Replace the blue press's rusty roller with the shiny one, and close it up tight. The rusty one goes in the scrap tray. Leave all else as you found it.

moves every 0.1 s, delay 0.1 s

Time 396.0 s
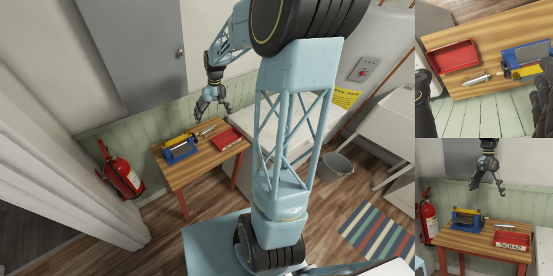C548 R508641420500600500404500471152t500408676i530590678m500590678r470590678e534513323

hold
Ri500503499r500503499
Ri500513494r500513494
Ri500520490r500520490
Ri500528483r500528483
Ri500521485r500521485
Ri500511491r500511491
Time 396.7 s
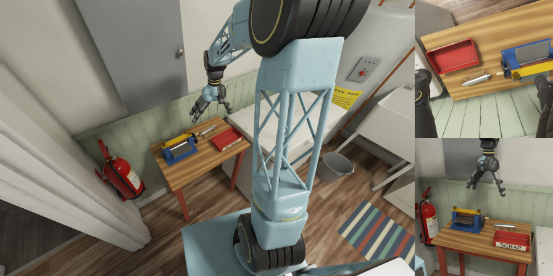C548 R508641420500600500404500472152t500407676i530619662m500590678r470619662e534513323

Ri500505496r500505496
hold
Ri500507494r500507494
R499501500500505500500t500504500m500497500
R497503501500512500500t500507500m500493500
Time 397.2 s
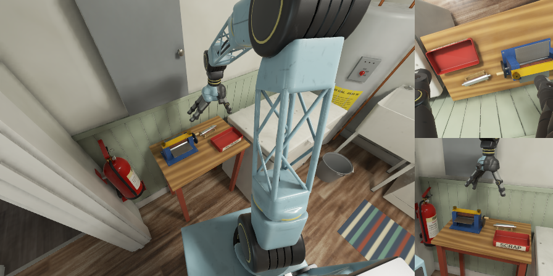C548 R508641420500600500403500474152t500408676i530623658m500589678r470623658e533513323

R494506502500522500500t500510500m500490500
R490508503500533500500t500510499m500490499
R489510503500539500500t500510499m500490499
R488510503500540500500t500508500m500490500
R489510503500541500500t500507500m500490500
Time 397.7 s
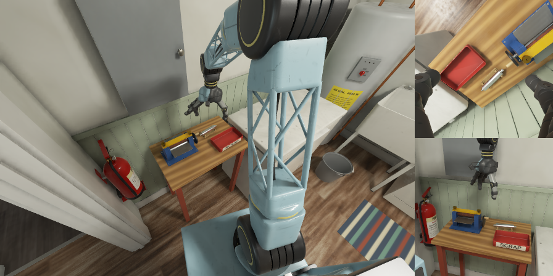C548 R503646422500600500406500535126t500423676i530625657m500573678r470625657e528515326

R489510503500541500500t500506500m500489500
R489510504500541500500t500507500m500489500
R489510504500542500500t500507500m500489500
R489511503500542500500t500508499m500489500
R488511503500542500500t500508500m500488500
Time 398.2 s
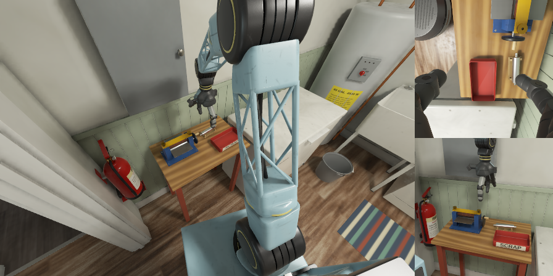C548 R497651423500600500460501592101t500433676i530625657m500556678r470625657e519518329

R488510504501542500500t500509500m500488500
R488510503501543500500t500509500m500488500e478507502
R488511503500543500500t500509500m500489500e477508502
R488511503500542500500t500509500m500489500e478508503
R488511504500543500500t500509500m500489500
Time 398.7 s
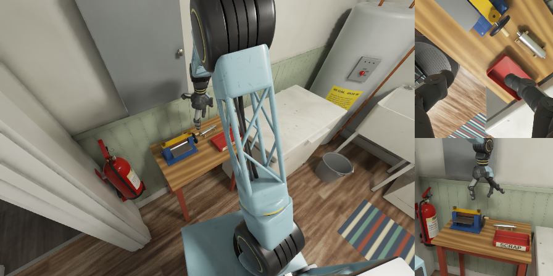C548 R490657425500600500539500592071t500445676i530625657m500539678r470625657e508522331

R488510504500544500500t500510500m500495500
R487511504500544500500t500511500m500496500
R487511504500544500500t500511500
R488511503500544500500t500512500
R488511503500544500500t500502499m500496499
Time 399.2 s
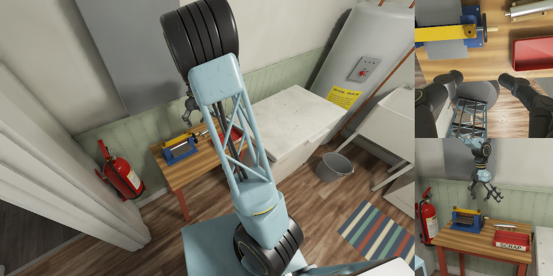C548 R483663427500600499595500531050t500459676i530625657m500532678r470625657e495528333

R488511504500545500500t500511498i500497502m500481495r500497502
R488512504500545500500t500503500i500500499m500500501r500500499
R488512504500544500500t500504500i500501499m500505501r500501499e470517498
R488511503500544499500t500501501e469518497
R487511503500545499500e471518498
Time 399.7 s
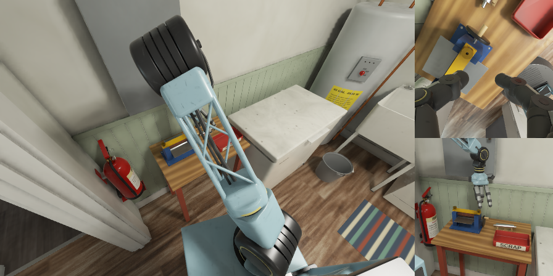C548 R477669429500600500586500448042t500465676i530625656m500530678r470625657e480536332

R488511504500544500500e473518499
R489511504500543500500
R489510504500541500500
R491508503500531500500
R494505501500521500500
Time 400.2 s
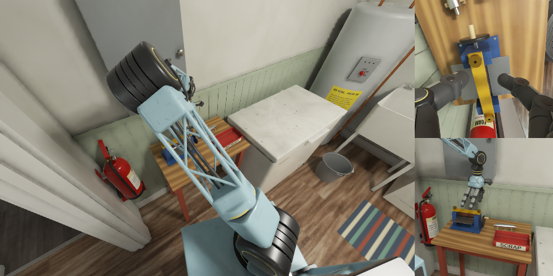C548 R471675431500600500526500403042t500466676i530625657m500531678r470625657e467546332

R498503500500511500500
hold
hold
hold
R500506502
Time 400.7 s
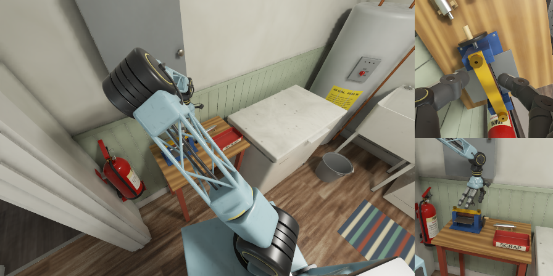C548 R470676431500600500517500401042t500466676i530625657m500531678r470625657e465548331

R500514505
R501522507
R501525508
R500521506
R500517504
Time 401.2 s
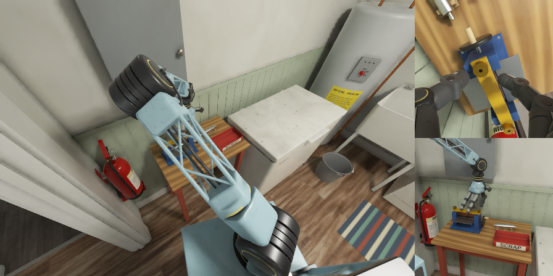C548 R470687434500600500517500401042t500466676i530625657m500531678r470625657e463554337

R500513502
R500510500
R500506500
hold
hold
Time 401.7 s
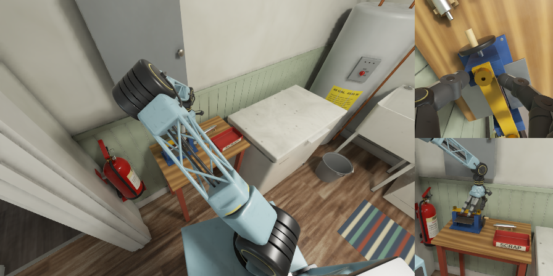C548 R470691435500600500517500401042t500466676i530625657m500531678r470625657e463557339

Rt500502500m500499501
Rt500506500m500496501
Rm500495500
Rt500506500m500494500
Rt500505500m500494500
Rt500505500m500494500
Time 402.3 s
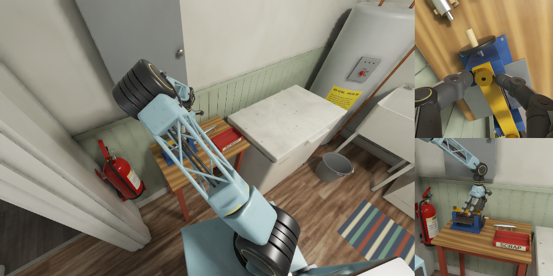C548 R470691435500600500517500401029t500473676i530625657m500525678r470625657e463557339

Rt500505500m500494500
Rt500501500m500494500
Rt500504498i500498501m500493497r500498501
Rt500508497i500494505m500487495r500494505
Rt500513495i500493506m500482492r500493506
Rt500512496i500492506r500492506
Rt500512496i500492506m500482493r500492506
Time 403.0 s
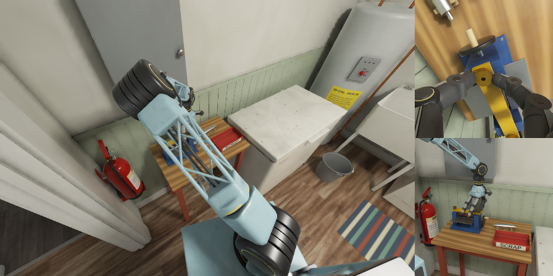C548 R470691435500600500517500401022t500476676i530619662m500521678r470619662e463557339

Ri500492506r500492506
Ri500492505r500492505
Ri500492505r500492505
Ri500492505r500492505
Ri500492505r500492505
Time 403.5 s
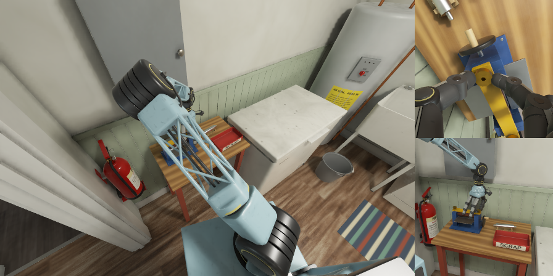C548 R470691435500600500517500401022t500476676i530607670m500521678r470607670e463557339

R501499500i500492504r500492504
hold
Ri500495502r500495502
hold
hold
R501499500500481500500
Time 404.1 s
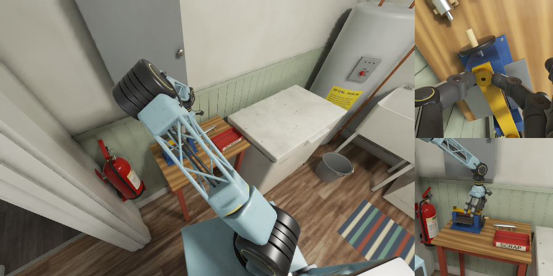C548 R470691435500600500517500401022t500476676i530596675m500521678r470596675e463557339

R501498500501462500500
R501498500501455501500
R500498501500453500500
R500499501500452500500
R500498501501453500500
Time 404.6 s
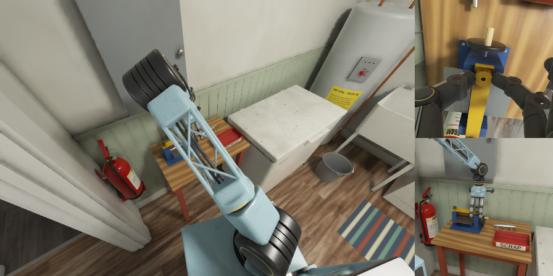C548 R470691435501600500579499438022t500476676i530596676m500521678r470596676e473550344

R501498501501453501500
R500498501500453501500
R500498501500453500500
R500498501500452500500
R500498500500451500500
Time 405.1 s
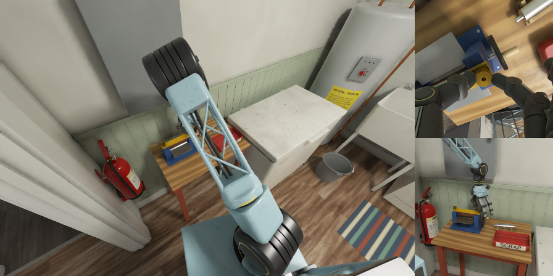C548 R470691435501600500597499524022t500476676i530596676m500521678r470596676e484546348

R501499501500451501500
R501498500500451501500
R501498500500450501500
R501499500500450500500
R501498500500451500500
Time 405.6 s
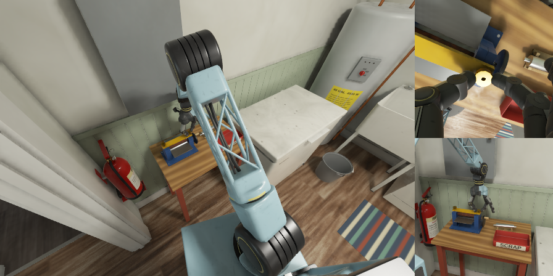C548 R470691435500600500537500593022t500476676i530596676m500521678r470596676e496543354

R501498500500451500500
R501499500500453501500
R501499500500470501500
R501498500500489500500
hold
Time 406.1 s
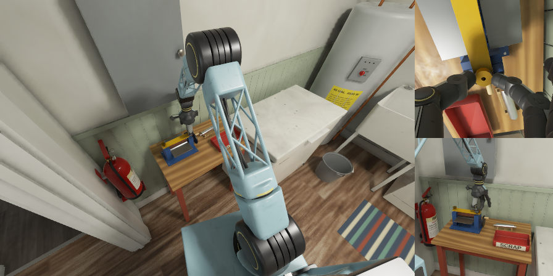C548 R470691435500600500464500593022t500476676i530596676m500521678r470596676e504542357

hold
R501499499500480500500
R501499499500458500500
R502498500500451500500
R502499500500450500500
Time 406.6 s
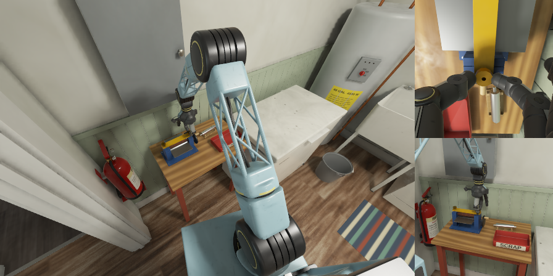C548 R470691435500600501430500572022t500476676i530596676m500521678r470596676e510542360

R502499499499450500500
R502499500499451500500
R502499500500451500500
R503499499500450499500
R503499500500450499500
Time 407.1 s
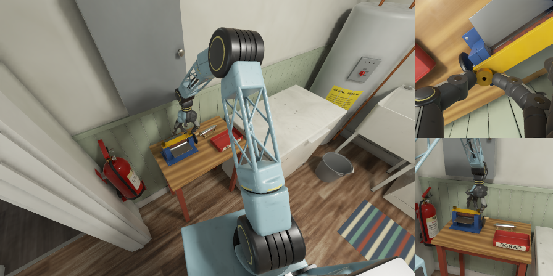C548 R470691435500600500401500485022t500477675i530596676m500522678r470596676e522544365

R503499500500452500500
R504499500499453500500
R504500500499452499500
R504500500500452499500
R504499500500453500500
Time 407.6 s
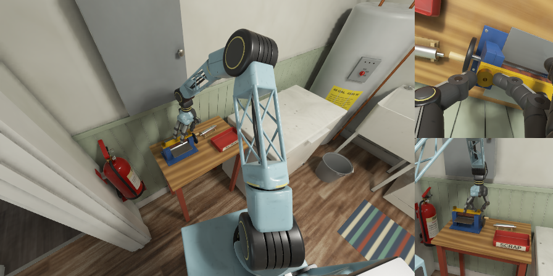C548 R470691435500600500452500412022t500478675i530596676m500523678r470596676e533548370

R504500500500453500500
R504500501500453500500
R504500501499454499500
R504500501499457499500
R504500500500472500500
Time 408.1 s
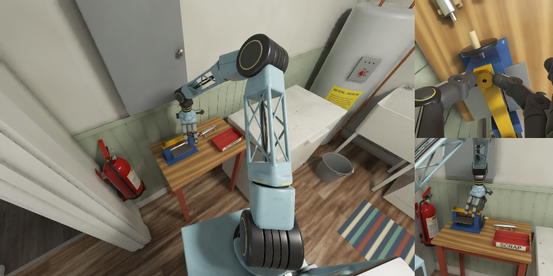C548 R470691435500600500538500407021t500478675i530596676m500522678r470596676e544554376

R504500500500489500500
hold
hold
R501500500500500500500
hold
